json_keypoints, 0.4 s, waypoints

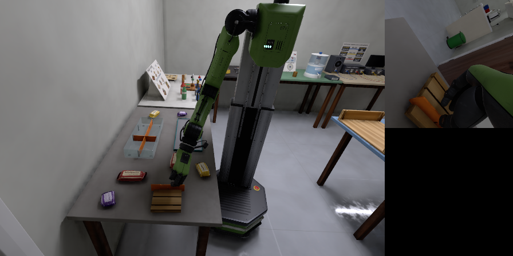R 512 -324 823, 10 -42 -90, 97 23 0, 14, tips 15 32 124, 24 61 126, 6 61 125, -10 40 66. Base. Camera 1046 -163 1433, -84 -16 -53, -21 98 5
{"arm": {"points": [500.8, -273.7, 931.6, 495.7, -328.1, 823.4, 528.7, -320.4, 823.3], "thumb": [15.0, 32.4, 124.4], "index": [24.0, 61.2, 125.6], "middle": [6.0, 61.5, 124.9], "ring": [-10.1, 40.2, 65.7]}, "base": [0.0, 0.0, 0.000]}

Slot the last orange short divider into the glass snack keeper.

{"arm": {"points": [501.1, -274.3, 900.7, 496.0, -327.9, 792.1, 529.0, -320.1, 792.0], "thumb": [14.9, 31.8, 124.4], "index": [24.0, 61.1, 125.6], "ring": [-10.1, 40.2, 65.8]}, "base": [0.0, 0.0, -0.001]}
